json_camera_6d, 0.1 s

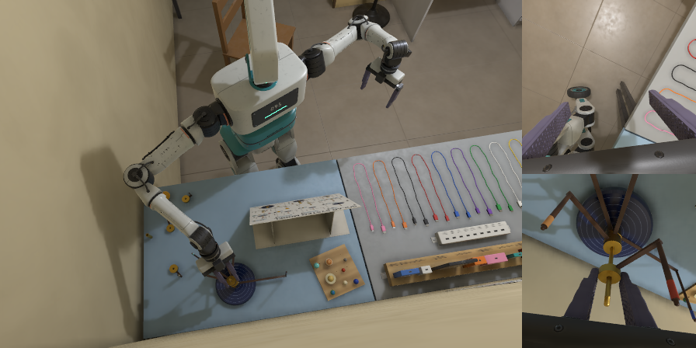R -113 404 1190, 33 74 58, 83 -52 18, 35. L 499 -342 1361, 5 41 91, 68 66 -33, 128. Base. Camera 1395, -5 -41 -91
{"right": {"position": [-0.113, 0.404, 1.190], "rotation": [-0.439, -0.421, 0.794, 0.834, -0.520, 0.185], "gripper": 0.035}, "left": {"position": [0.499, -0.342, 1.361], "rotation": [0.735, -0.633, 0.242, 0.676, 0.659, -0.329], "gripper": 0.128}, "base": [0.000, 0.000, 0.000]}

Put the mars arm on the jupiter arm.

{"right": {"position": [-0.112, 0.419, 1.222], "rotation": [-0.438, -0.420, 0.795, 0.834, -0.519, 0.186], "gripper": 0.025}, "left": {"position": [0.500, -0.342, 1.360], "rotation": [0.735, -0.633, 0.242, 0.676, 0.659, -0.329], "gripper": 0.128}, "base": [0.000, 0.000, 0.000]}
